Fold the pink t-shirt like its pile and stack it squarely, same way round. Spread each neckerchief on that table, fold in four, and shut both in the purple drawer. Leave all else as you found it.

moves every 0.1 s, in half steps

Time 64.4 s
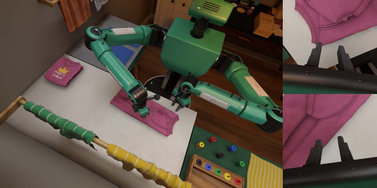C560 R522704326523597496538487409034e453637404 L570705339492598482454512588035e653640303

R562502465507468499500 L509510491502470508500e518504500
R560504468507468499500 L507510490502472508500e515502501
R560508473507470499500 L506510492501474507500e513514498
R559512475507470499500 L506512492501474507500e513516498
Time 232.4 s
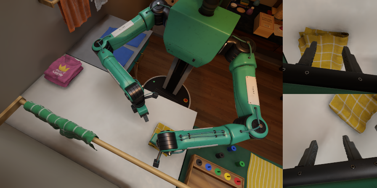C560 R520701324534592480528470409055e457662415 L542705283504600507418499558055e631647295

R429480514501526478500 L485480508481506515500
R424480511499526477500 L482480508477508517500
R423478509499526477500 L482478508476510519500
R423478509499526477500 L480476508476510519500
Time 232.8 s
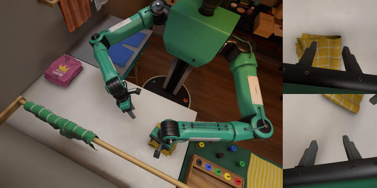C560 R506697326544586473506467406055e451664429 L538701284494600492421500562055e635645294

R423476509498526478500 L477474508476508519500e513488498
R425476510498526478500 L477474508476510519500
R423476509498526478500 L476472507478510520500
R422476510497526480500 L473472508481510519500
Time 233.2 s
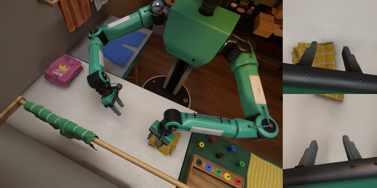C560 R487691328552576461479467408055e447665440 L532695285476594474427500568055e638643294

R421474508497526480500 L470470509481512519500
R421474508496528478500 L467466507480514521500
R421474508496528478500 L465464506481516524500
R421472508495528479500 L465466506481516524500
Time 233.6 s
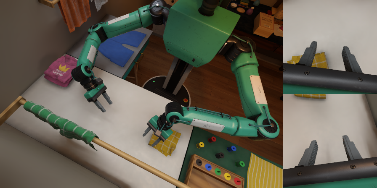C560 R469686329554566448455470416055e446665449 L525688287459584464434500575055e639643294

R423472504494526481500 L463466505483514523500
R424474502494526481500 L460466506483514523500
R426474503494526481500 L460468506483512523500e493504501
R432476504495526484500 L463470505484510521500
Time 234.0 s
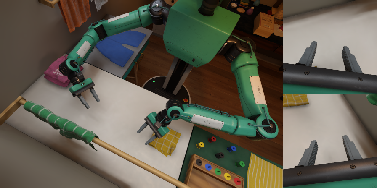C560 R451681330551556435435476428055e445665455 L516681288442571459442500582055e639645294

R436476502494526486500 L465470506486508522500
R436474500492524485500 L465474506489508521500
R439476499492524485500 L466476504490508519500
R441478500491524486500 L464476504488506518500
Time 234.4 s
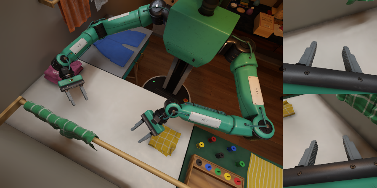C560 R437676330544547423420481443055e445665458 L508676288430557457447500585055e637647294

R444480499491524486500 L466476504488504518500
R446478499492522485500 L468478505491506518500
R451478499494520486500 L469480504492506516500
R452480497493520487500 L470480502492506516500e482510504
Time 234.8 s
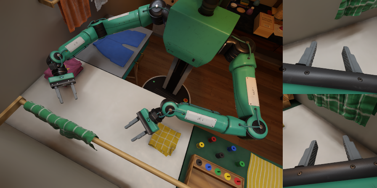C560 R424672330535538415410488458055e445665460 L500671289422544456451500587055e633651295

R454482498493520487500 L470482502492504516500
R458482498492520489500 L471482503492504514500
R461482497494520490500 L473484504493504512500
R463482496494518490500 L474484502493504512500
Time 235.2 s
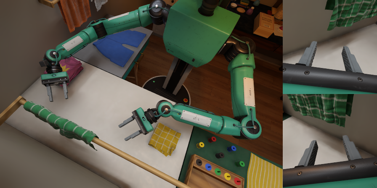C560 R414669329525531408404495472055e445666460 L493668289417533456454501589055e630654296

R467484498494516490500 L476486503495504513500
R471488498494514490500 L480488503496504512500
R483490498 L489492503
R498494499498502499500
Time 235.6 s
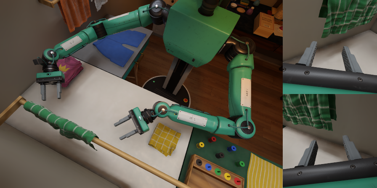C560 R407666328518526405402500481055e445666459 L488666290413526457456500590055e627658298

hold
hold
hold
R502498501 L503498499
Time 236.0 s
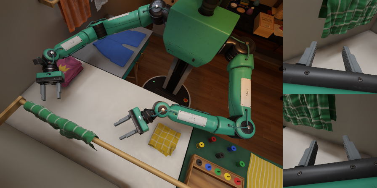C560 R407666328518526405402500481055e445666460 L488666290413526457456500590055e627658298

L504498497
L504498497499500502500
hold
L504498500
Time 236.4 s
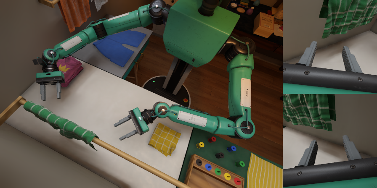C560 R407666328518526405402500481055e445666459 L488666289413526457456500590055e627658298

hold
hold
R505500487 L494502490
R507506470 L484506478
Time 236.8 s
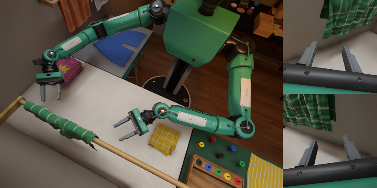C560 R408667326518526405402500481055e445666458 L487666288413525457456500590055e627658298

R506510458 L479510471
R506508458500502500500 L478512470e476494503
R509508457 L477512472
R509510457 L473510474
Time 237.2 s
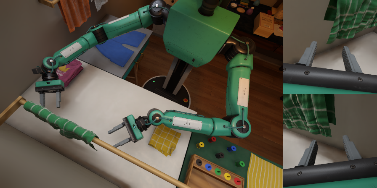C560 R409670317518526405402500482055e447667450 L481669281413525457456500590055e622658299

R509508457 L470510475
R509508457 L468510479
R509508462 L471508482
R511506467 L471506487
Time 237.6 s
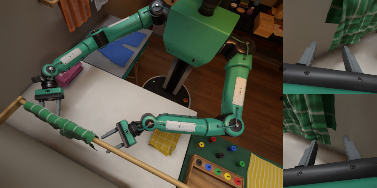C560 R410672308517526405402500482055e448667440 L474672276413526457456500590055e615658300

R511504472 L474504489
R510502476 L479502493
R507500488 L488500496
hold
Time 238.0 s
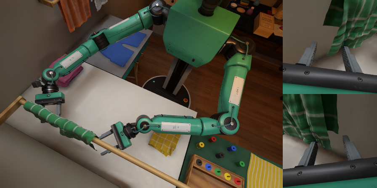C560 R411673303517526405402500482055e450667435 L469673275413526457456500590055e610658302

hold
hold
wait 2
R503496499
hold
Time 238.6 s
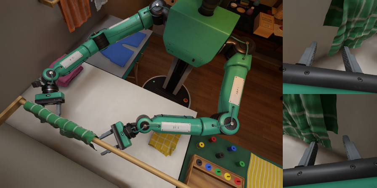C560 R411673303517526405402500482055e450667435 L469673275413526457456500590055e610658302

R504496500
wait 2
R506498501500500500496 L503498504500500500496
R509498500 L500498504
R509498500500500500496 L500498504500500500496
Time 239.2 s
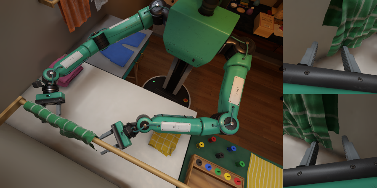C560 R412673303517526405402500482051e450668435 L469673275413526457456500590051e610658302

R509498500 L500498504
R510498498500498500496 L499498506500500500496
R510498498 L499498506
R510498498500500500496 L499498506500500500496
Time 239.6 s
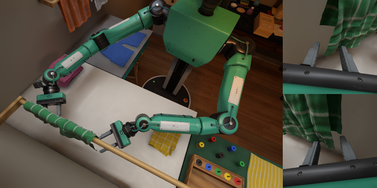C560 R413674303518526405402501481043e450668435 L468673276413526457456500590044e609658302

R509500500 L501498507
R509500500501500503496 L501498507500500500496
L500498504
R507498499500500500496 L501498503500502500496
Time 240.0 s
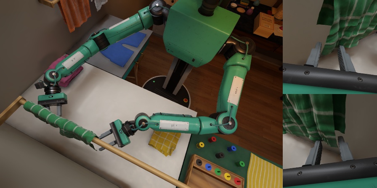C560 R414674302518526405402500481035e450668436 L468673277413526457456500590036e608658303

hold
R504496500500500500496 L504496500500500500496
R504496502
R504496502500500500496 L502498501500500500496
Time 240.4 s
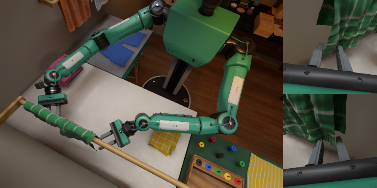C560 R414674302518526405402500481027e450668436 L468673277413526458456500590028e608658303

L502498501
R504498502500500500496 L502498501499500502496
Le496496500
R502496501500500500496 L504498502500500500496
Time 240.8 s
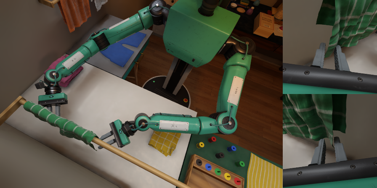C560 R415674303518526405402500481019e450668436 L467673277413526458456500590020e608658303

R503496499
R504496500499500502496 L504498502500500500496
hold
R504496502500500500497 L504498500500500500497
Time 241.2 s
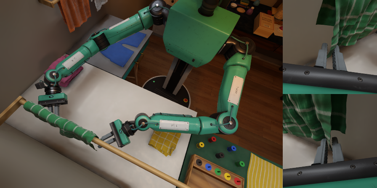C560 R415674302518526405402500481011e450668436 L468673277413526458456500590012e608657302

hold
R502498501500500500497 L502498501500500500497
R502498501
L502498501500500500497
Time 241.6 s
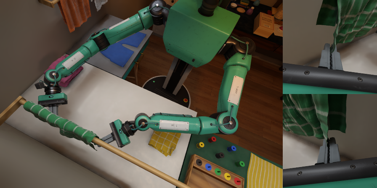C560 R414674302518526405402500481002e450668436 L467673277413526458456500590002e608657302

hold
hold
R504496502500500500506 L504496502500500500506
hold
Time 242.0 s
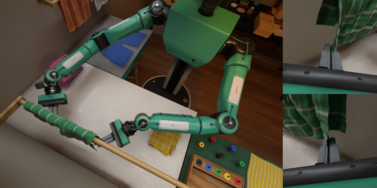C560 R414674302518526405402500481002e450668436 L468673277413526458456500590002e608657302

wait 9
L504498502
hold
L504498502
hold
hold
R509496509501500494500 L508496511507498504500
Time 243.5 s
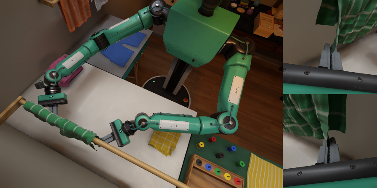C560 R414674302518526405402500481002e450668436 L468673278413526458456500590002e608657302

R511494517502502488500 L513494518512498507500
R512492524503502486500 L515492524513498509500
R513490527504502484500 L515490524516498508500
R514490528505502482500 L515490526519496508500
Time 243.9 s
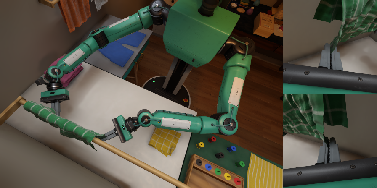C560 R417673308519526405402513483002e448668441 L470672283412526459455487588002e611661303

R516490529505502482500 L515488526519496508500
R515488531504502480500 L518490530519498508500
R515486531505502478500 L518486530520498509500
R519486533507502479500 L519486533522496510500
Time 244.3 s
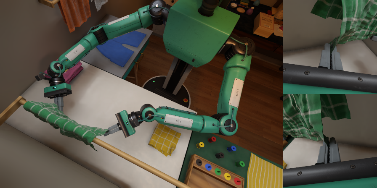C560 R419671314522527406405529486002e447668449 L473670289412527461454471584002e614665303

R520486535507502479500 L521486534522496510500e509516505
R519484537508504477500 L520484535523496508500
R520482535509504475500 L521482536526496507500
R521482536510504473500 L521480536528496508500
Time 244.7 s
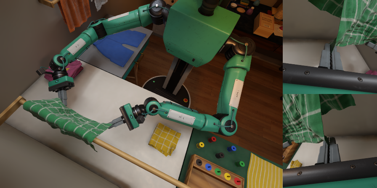C560 R423668322524528407412546492002e445665458 L477666297411528463454453575002e616669304

R522480539512504470500 L521480536529498509500
R521476541514502469500 L523478537532498508500
R522474539514502469500 L524474540535498507500e506508501
R524474540514504469500 L524474540535498507500e506506501
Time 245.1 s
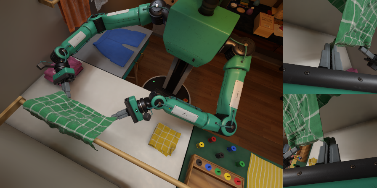C560 R427663331528532409425566500002e443660466 L482662305410531469456433560002e618672305

R523472542514504469500 L524474540535498507500
R523472542516504470500 L526472541534498504500
R525474543517504473500 L526472541533498502500
R525474543518504475500 L528474542530498500500
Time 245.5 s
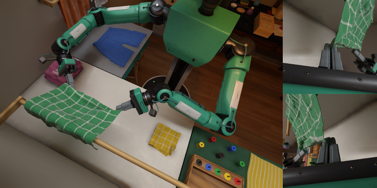C560 R432658340532536412441580511002e442654475 L487656314410536476457419541002e619674306

R525474543516504479500 L528476542526498498500
R528476542514504482500 L528476540522496496500e494496499
R528476542514506482500 L530476541522496498500e494494499
R528476542515506485500 L531478539520496497500
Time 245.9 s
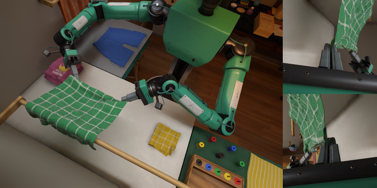C560 R437653348534540415453585521002e442648483 L492652322411540480455415527002e618674306

R530478541515504485500 L530478537520496497500
R531478539512504486500 L530478537520496497500
R529478538512504486500 L532480538518498496500
R530480537513504489500 L532480538516498495500
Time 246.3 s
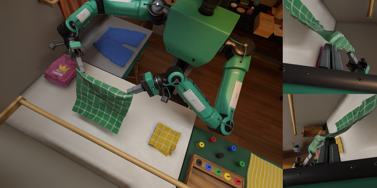C560 R443649357536545418464588533002e443643490 L499648332412546485452413512002e616674307

R531482535512504490500 L531480535515498497500
R530482534510504490500 L530482532514498499500
R530480534508502489500 L530484532513498498500e496494498
R529482531509502491500 L530482529513498498500
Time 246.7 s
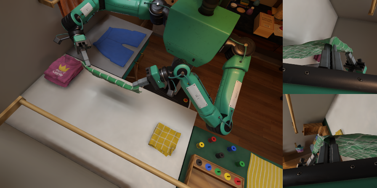C560 R450645364538548421472587540002e445639497 L504644339413549489451413502002e615674307

R527484530508502493500 L528484528511498497500
R524486527506502492500 L526486528511500497500
R522486523506502494500 L524488524508500498500
R515490515504500497500 L518490514
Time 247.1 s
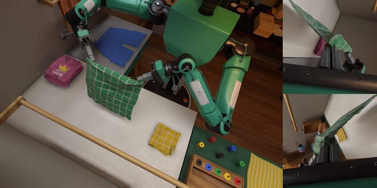C560 R454642370539550423477586545002e446636501 L509641344414551492449414496002e613673307

L509496505
hold
hold
hold
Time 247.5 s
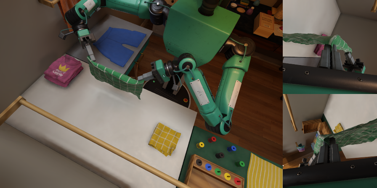C560 R454642370539550423477586545002e446636502 L509641344414551492449414496002e613673307

hold
hold
hold
hold
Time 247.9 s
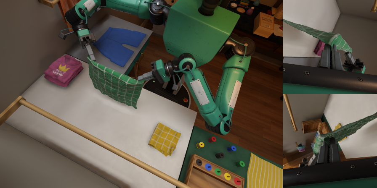C560 R454642370539550423477586545002e446636502 L509641344414551492449414496002e613673307

hold
hold
hold
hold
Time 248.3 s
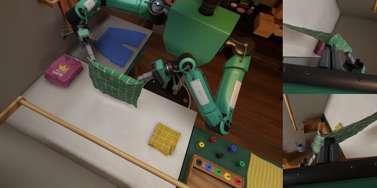C560 R454642370539550423477586545002e446636502 L509641344414551492449414496002e613673307

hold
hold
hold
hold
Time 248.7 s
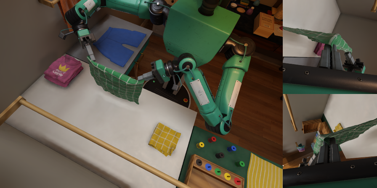C560 R454642370539550423477586545002e446636502 L509641344414551492449414496002e613673307

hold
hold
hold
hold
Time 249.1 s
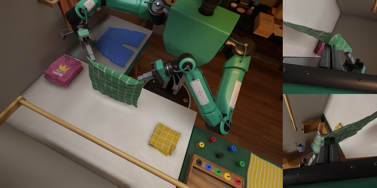C560 R454642370539550423477586545002e446636502 L509641344414551492449414496002e613673307

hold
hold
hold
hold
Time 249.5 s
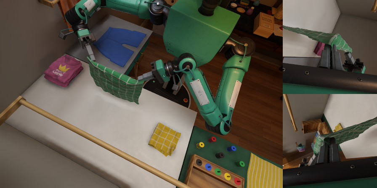C560 R454642370539550423477586545002e446636502 L509641344414551492449414496002e613673307

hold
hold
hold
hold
